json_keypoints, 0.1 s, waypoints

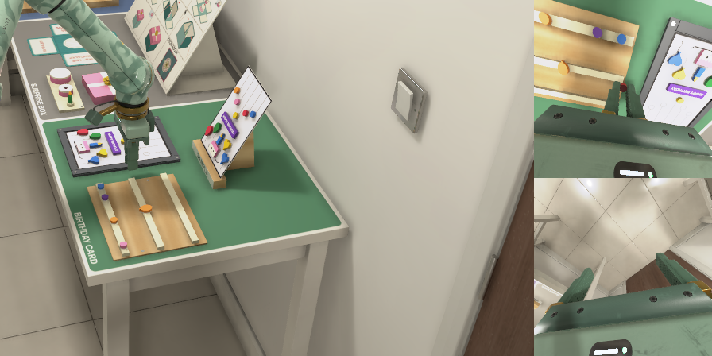R 537 -355 1045, 0 0 -100, 0 100 0, 110. L 300 553 876, 1 -2 -100, -50 87 -2, 13. Base. Camera 675 -858 1941, -5 80 -60, 99 14 10
{"right": {"points": [537.3, -355.3, 1165.4, 537.2, -420.2, 1045.4, 537.3, -290.2, 1045.5]}, "left": {"points": [298.5, 554.8, 996.1, 291.4, 566.8, 875.8, 307.6, 538.5, 876.5]}, "base": [0.0, 0.0, 0.000]}

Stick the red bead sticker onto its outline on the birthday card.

{"right": {"points": [537.5, -355.4, 1165.2, 537.5, -420.3, 1045.2, 537.6, -290.3, 1045.2]}, "left": {"points": [295.0, 580.1, 997.3, 288.4, 592.7, 877.2, 303.2, 566.9, 877.4]}, "base": [0.2, 0.0, -0.001]}
